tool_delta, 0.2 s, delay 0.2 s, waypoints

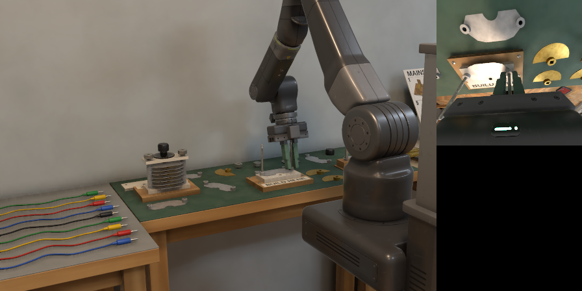R 202 449 1512, 10 97 -22, 92 -1 39, 14. Base. Camera 494, -1 25 97, 100 3 0

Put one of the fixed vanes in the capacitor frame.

R500500500500500500512 B501500500
